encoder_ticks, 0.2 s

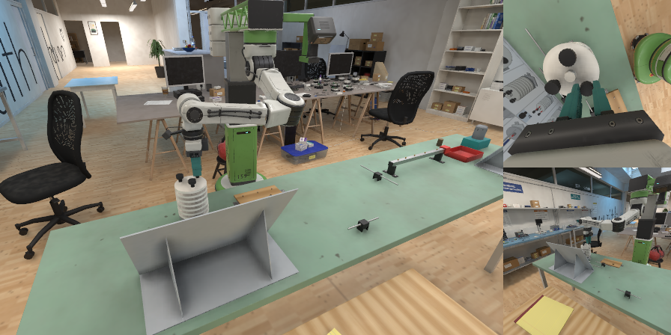R joints -6 74 84 93 -74 -97 -168, 687 -330 196, 0 1 -100, -99 12 0, 24. Torso joints 509. Base. Camera 1511 -353 616, -86 23 -45, 26 97 0
1985,2890,3001,3104,1203,943,133,24,509,0,0,2048

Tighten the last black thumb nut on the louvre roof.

1985,2890,3001,3104,1204,944,133,0,509,0,0,2048
